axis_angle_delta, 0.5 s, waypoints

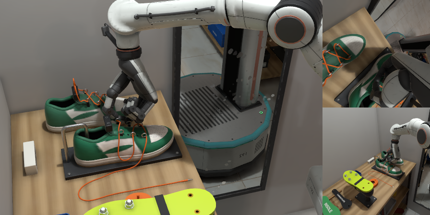R 691 -248 98, 53 42 -73, -76 -15 -64, 0, tips 25 57 154, 27 74 156, 9 61 102, -14 57 90, -30 55 82. Base. Camera 624 727 918, -5 -78 -62, -100 6 0

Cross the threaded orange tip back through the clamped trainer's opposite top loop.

position: 0.2 -1.8 0.2; rotation: -0.75 -0.21 -0.63 8.7; thumb: -0.1 0.5 -0.2; index: 0.0 -0.5 -0.2; middle: 0.0 0.0 -0.8; ring: -0.1 0.2 -0.7; little: 0.1 0.2 -0.6
base: 0.0 0.0 0.0
